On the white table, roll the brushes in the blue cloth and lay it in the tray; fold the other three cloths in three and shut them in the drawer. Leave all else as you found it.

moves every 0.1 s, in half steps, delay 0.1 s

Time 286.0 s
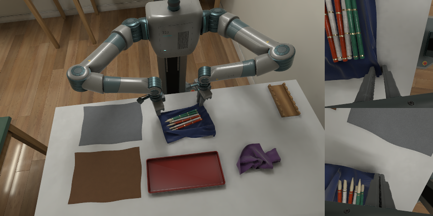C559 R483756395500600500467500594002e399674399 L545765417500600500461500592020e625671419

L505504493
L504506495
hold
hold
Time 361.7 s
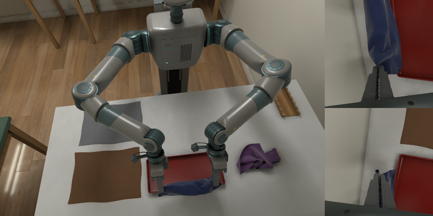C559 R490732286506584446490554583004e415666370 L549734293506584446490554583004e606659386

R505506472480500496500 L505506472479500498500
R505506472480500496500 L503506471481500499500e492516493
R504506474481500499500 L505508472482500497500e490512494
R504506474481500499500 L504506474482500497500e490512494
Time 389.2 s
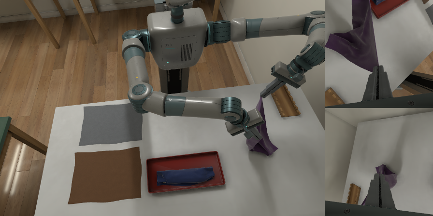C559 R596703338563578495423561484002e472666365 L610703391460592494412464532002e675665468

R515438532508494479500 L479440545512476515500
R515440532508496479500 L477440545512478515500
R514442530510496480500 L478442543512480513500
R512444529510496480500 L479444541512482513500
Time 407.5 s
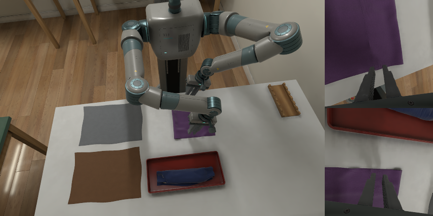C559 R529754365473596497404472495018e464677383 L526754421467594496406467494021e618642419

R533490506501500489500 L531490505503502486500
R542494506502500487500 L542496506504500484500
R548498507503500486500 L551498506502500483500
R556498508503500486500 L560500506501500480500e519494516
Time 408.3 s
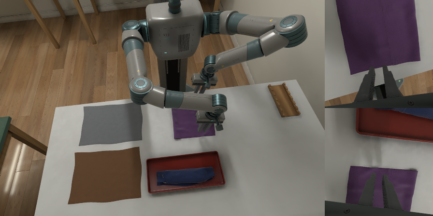C559 R544752366486599498401486495018e471679384 L542752422485599498401484494021e624639425

R553498507501500485500 L554500505502502483500e523506512
R545502505500502487500 L545504505500500487500e529520508
R540508505501502489500 L540508505501500489500e529530506
R536518505500502491500 L536518505501500489500e523530498
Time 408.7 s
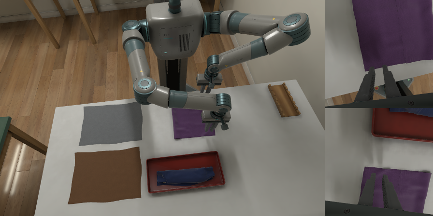C559 R553752367493600499400493495018e474681385 L551752423493600499400493495021e628640426

R533526506500500491500 L532526503
R527530505 L529532504500502491500e518542491
R525532504501500494500 L525534504e522554491
R522530505501500494500 L521530504501502494500e521550490
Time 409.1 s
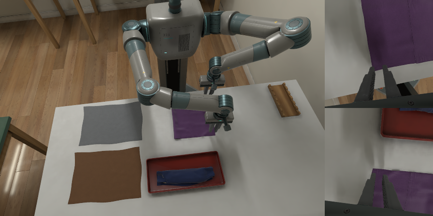C559 R558757367497600500400497495018e477684385 L557757423498600500400497496021e631646426

R516524504 L516524504500500496500
R510516503 L510516503
hold
hold
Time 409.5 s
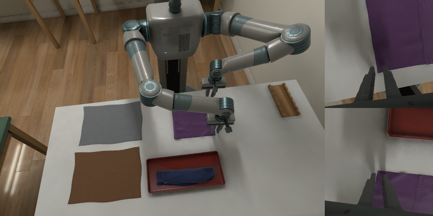C559 R561761368500600500400500495018e479687386 L559761423500600500400500496021e632651425

hold
hold
R496504503 L497504501
R496512503 L497512501
R496520503 L497520501
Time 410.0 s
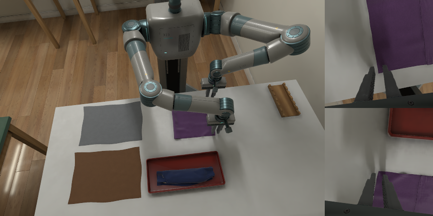C559 R562761368500600500400500495018e479687386 L559761423500600500400500496021e632651425

R497522501 L497522501
R497522501 L497522501e500528491
R499518502 L497520501e508534493
R498512504 Le505528496
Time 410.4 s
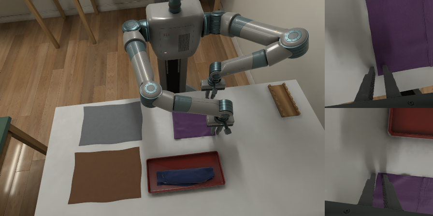C559 R561765368500600500400500495018e479690386 L559765423500600500400500496021e632655423

R498506504500500500503
hold
R497506501
R497506501501500498500
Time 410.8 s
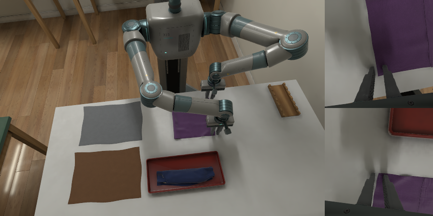C559 R561765368499600500400499495021e479690386 L559765423500600500400500496021e633657423

hold
hold
hold
R493506501500500500489 L495504502501500498490
R488506501500500500479 L490504502501500498480
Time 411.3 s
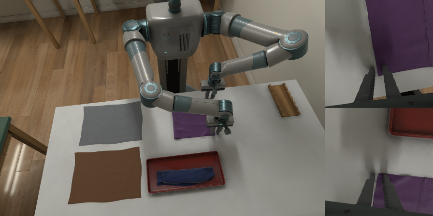C559 R561765368500600500400500495019e478690386 L559765423500600500400500496020e633657423

R487506503 L488506501
R487506503 L488506501
hold
hold
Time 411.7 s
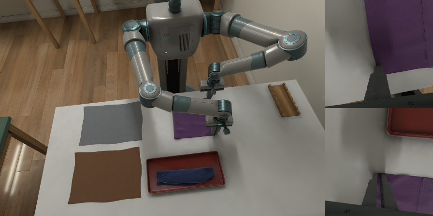C559 R560765368500600500400500495009e477690385 L558765423500600500400500496000e631657422

hold
hold
R493500501 L495498502
R491492500 L493492501
R489482499 L490482502
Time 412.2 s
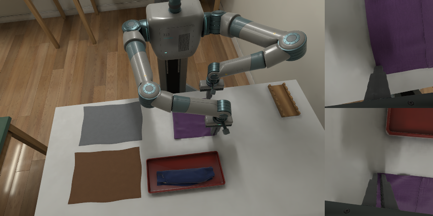C559 R560765368500600500400500495009e476690385 L558765423500600500400500496000e631656421

R488474501 L488474501
R490468502 L487468503
R492472503 L490472502
L495482502500498500500
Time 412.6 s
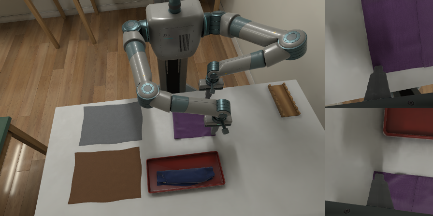C559 R558762367500600500400500495000e475687385 L556762423500600500400500496000e630653422

hold
R497496501
hold
R496498503500500500510 L496498503500500500510
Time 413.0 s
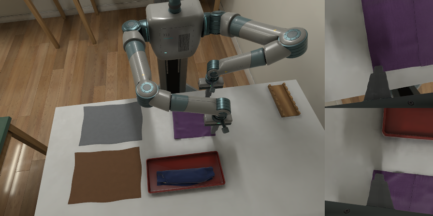C559 R558760367500600500400500495000e475687385 L556760423500600500400500495000e630653422

R496500503 L496500503
R496502503500500500514 L496502503500502500514
R496504503 L497504501
R496504503500500500506 L497504501500502500506
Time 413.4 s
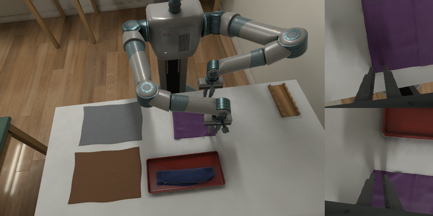C559 R558761367500600500400500495022e475687385 L556760423500600500400500495023e630653422

R496504503 L497506501
R496506503 L496508503
R496508503 L496510503
R496512503 L497514501
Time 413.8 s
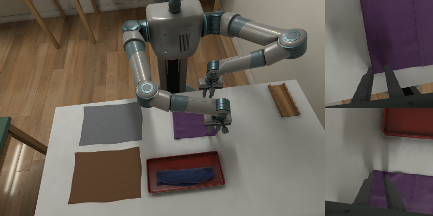C559 R558762368500600500400500495028e475688384 L556762423500600500400500496029e630654421

R496516503 L497518501
R496520503 L499520502
R499518502 L499518502
R499514502 L499514502
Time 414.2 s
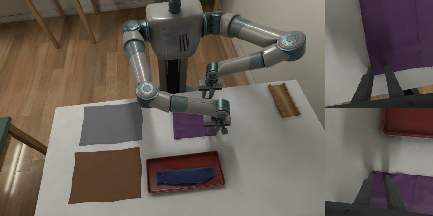C559 R557765368500600500400500495028e474689384 L556765423500600500400500496029e629657420

R499508502
hold
hold
R495506502500500500493 L495506502500500500490
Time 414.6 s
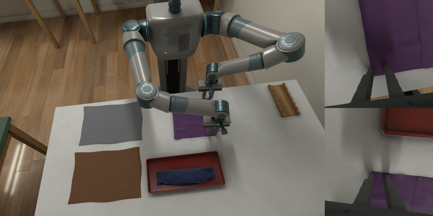C559 R558765368500600500400500495028e475690385 L556765423500600500400500496029e629657420

R492506503500502500490 L492506503500500500490
R488506501500502500490 L490506502500500500490
R488506501500500500490 L488506501500500500490
R486506502 L488506501
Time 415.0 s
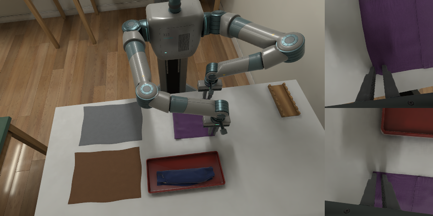C559 R557765368500600500400500496010e474690384 L555765423500600500400500496010e628657419

R486506502500500500495 L486506502500500500495
R484506501500500500495 L486506502500500500495
R487506500 L487506503
L490506502
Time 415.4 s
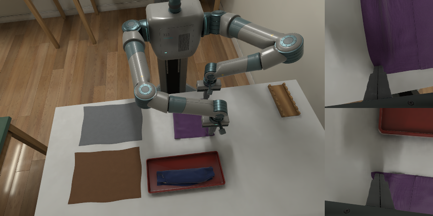C559 R556765368501600500400501496000e472690384 L553765423500600500400500496000e627657418

R491506500
hold
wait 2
R493500501 L496500503
R493494501502500501508 L496494503500500500508
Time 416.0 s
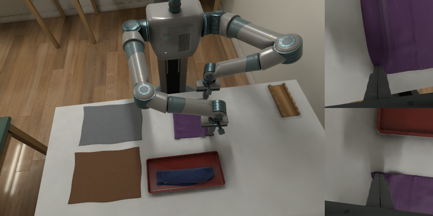C559 R555765368501600500400501496000e471690384 L553765423500600500400500496000e626657418

R495488502 L496488503
R497482501500500500509 L496482503500500500511
R501478503 L498480504
R503478504500500500511 L500480504500500500511
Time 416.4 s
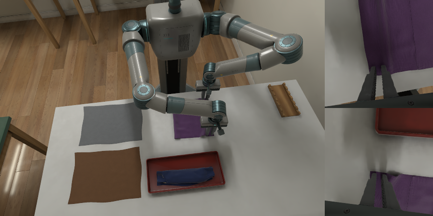C559 R554764367500600500400500496014e471688384 L552764423500600500400500496014e626656418

R503480504500500500500 L503482504
R504482502500500500507 L504484502500500500507
R504486502 L504486502
R504488502 L504488502
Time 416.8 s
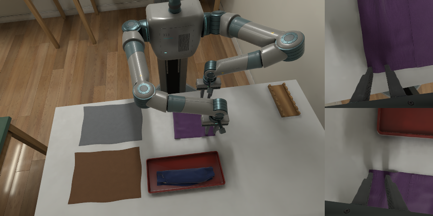C559 R555761368500600500400500496032e472687384 L553761423500600500400500496032e628654420

hold
hold
hold
L497498501
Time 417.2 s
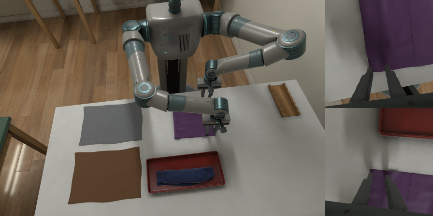C559 R556760368500600500400500496032e472686384 L554760423500600500400500496032e628653421

R499498502
hold
R499500502 L499500502
R499506502 L499506502
R499512502 L502512501e501508498
R500518500 L504518502e502512496
R502520501 L504520502
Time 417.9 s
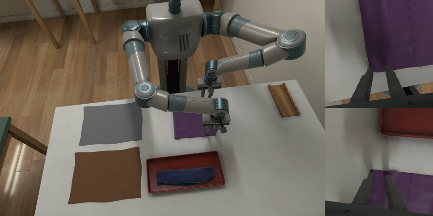C559 R556761368500600500400500496032e473687384 L554761423500600500400500496032e628654420

R502520501 L505520503
R501518503 L504520502
R501514503 L504516500
R501510503 L502512501
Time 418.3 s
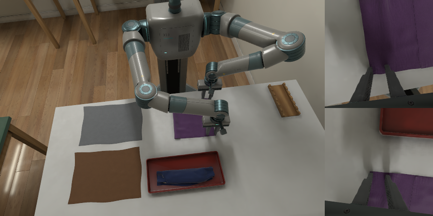C559 R557765367500600500400500496032e473689384 L555765423500600500400500496032e629657420

R499506502
R499504502500500500497 L499504502500500500497
R499504502500500500496
R499502502500500500508
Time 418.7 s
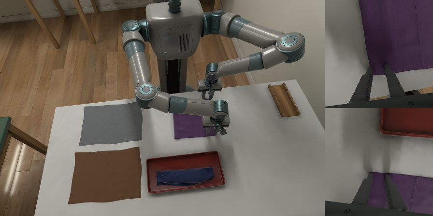C559 R557765367500600500400500496028e474690384 L555765423500600500400500496029e629657420

hold
hold
hold
hold
R496502503500500500496 L499502502500500500497
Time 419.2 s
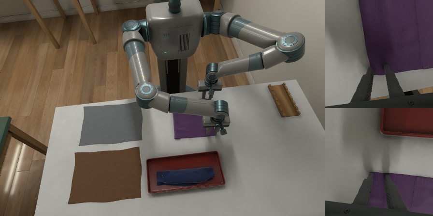C559 R557765367500600500400500496030e474690384 L555765423500600500400500496029e629657420

R495502502500500500491 L496502503500500500492
R493502501 L495504502
R490504502500500500497 L492504503500500500497
R490504502 L490504502
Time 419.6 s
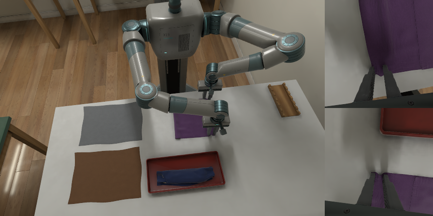C559 R557765367500600500400500496018e474690384 L555765423500600500400500496020e629657420

R490502502
L493504501
hold
hold
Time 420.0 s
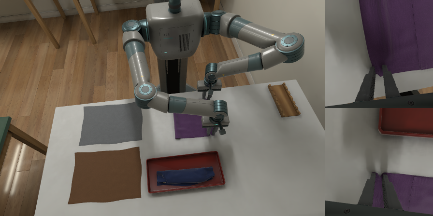C559 R556765367500600500400500496018e473690384 L554765423500600500400500496019e628657419

hold
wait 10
R496500500500500500503 L496500503500500500503
R496496500500500500508 L496496503500500500507
R496494500 L496494503
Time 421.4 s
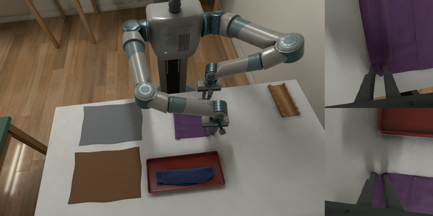C559 R556765367500600500400500496026e472690384 L554765423500600500400500496026e628657419

R496490500500500500507 L496490503500500500507
R496490503 L498490504
R496490503500500500508 L498490504500500500508
R496492503
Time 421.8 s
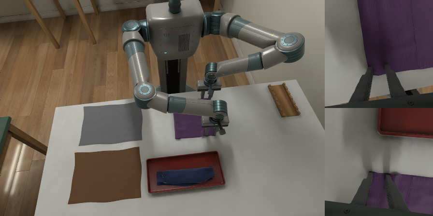C559 R555764367500600500400500496041e472689384 L554764423500600500400500496041e628656419

R497494501500500500505 L497494501500500500505
R497494501
hold
hold
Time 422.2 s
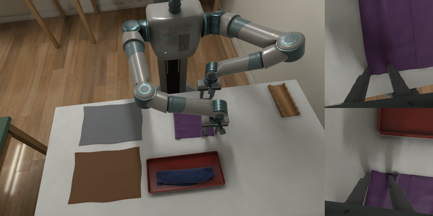C559 R555764367500600500400500496046e472688384 L554764423500600500400500496046e628656420

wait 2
R495502502 L497500501
R495504502 L499504502
R493508501 L499508502
R491510500 L499510502
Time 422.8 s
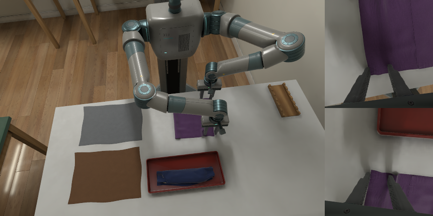C559 R555764367500600500400500496046e472689384 L554764423500600500400500496046e628656420

R491510500 L499510502
R491508500 L499508502
hold
hold
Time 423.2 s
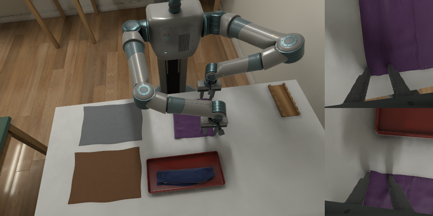C559 R554765367500600500400500496046e471689384 L554765423500600500400500496046e628657419

hold
hold
R495502502500500500496 L496504503500500500496
R495502502500500500490 L495504502500500500490
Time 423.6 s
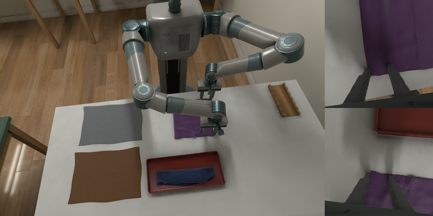C559 R554765367500600500400500496042e471689384 L554765423500600500400500496046e628657419

R492502503 L493504501500500500490
R492502503500500500497 L492502503500500500497
R490502502 L490502502
R490502502500500500497 L490504502500500500496
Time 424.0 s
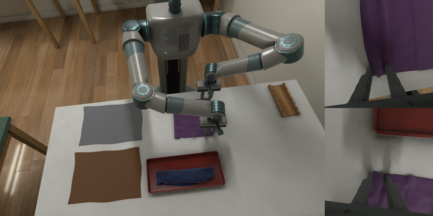C559 R553765367500600500400500496033e470689383 L553765423500600500400500496034e627657418

L490504502
R491504500500500500497 L492504503500500500496
R491504500 L492504503
R491504500 L492504503
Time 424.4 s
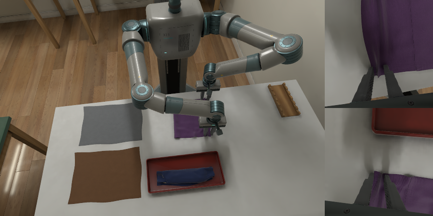C559 R552765367500600500400500496027e469689383 L552765423500600500400500496026e626657418

hold
R493502501
hold
hold
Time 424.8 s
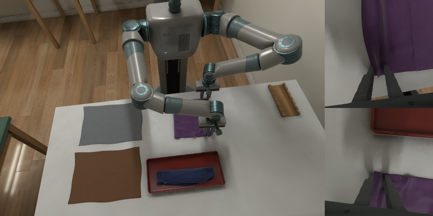C559 R552765367500600500400500496027e468689383 L552765423500600500400500496026e626657417

hold
R495504502500500500496 L495502502500500500496
R493504501500500500490 L493504501500500500492
R490502502500500500496 L490504502
R490502502500500500497 L492502503500500500497
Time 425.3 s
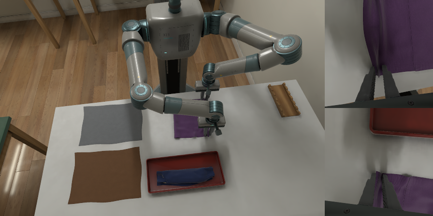C559 R551765367500600500400500496018e468689383 L551765422500600500400500496019e625657417

R490502502 L492504503
R492504503500500500497 L492504503500500500495
R490504502 L490504502
R490504502500500500497 L490504502500500500497
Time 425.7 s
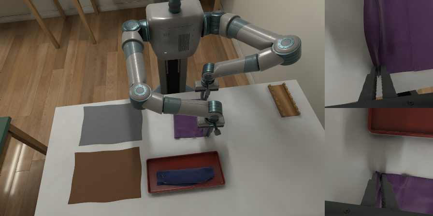C559 R550765367500600500400500496011e467689383 L551765422500600500400500496012e624658416

hold
R491504500500500500497 L492504503500500500497
R491504500 L492504503
R491504500500500500504 L492504503500500500504
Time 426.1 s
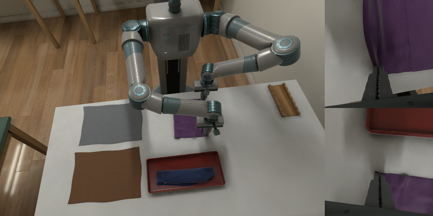C559 R549765367501600500400501496003e466689383 L550765422500600500400500496003e623658416

hold
hold
hold
R495504502501500503495 L497504501500500500495
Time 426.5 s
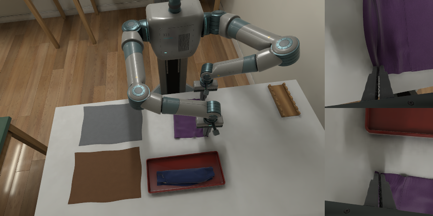C559 R549765367501600500400501496004e465689383 L549765422500600500400500496005e623658415

hold
hold
R497504501500500500500
hold
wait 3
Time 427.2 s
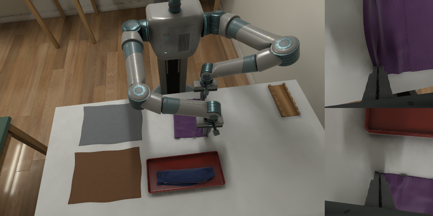C559 R549765367500600500400500496002e465689383 L549765422500600500400500496003e623658415

Le512524499
Le522542500
R495502502 L496502503e522554500
R493496501501500498500 L495496502501500498500e517546497
R488488501500500496500 L490488502500500496500e496530491
